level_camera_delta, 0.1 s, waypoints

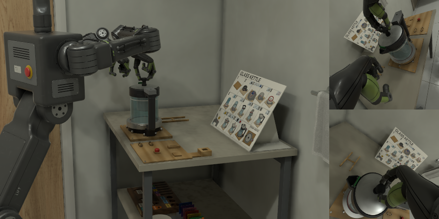R -91 375 2110, -1 100 1, 99 1 16, 22, tips 13 27 124, 24 67 125, 5 62 124, -10 43 56, -22 42 51. L -217 403 2265, -2 100 0, -91 -2 42, 20, tips 17 -23 106, 17 -72 107, 6 -44 74, -10 -40 66, -21 -39 60. Base. Camera 623, 0 24 97, 100 0 0

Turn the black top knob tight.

R501501500499474501502t500498500i500503500m500503500r500499500l500500500 L500500499500500500501t500500500i500500501m500500500r500500500l500500500 B500500500
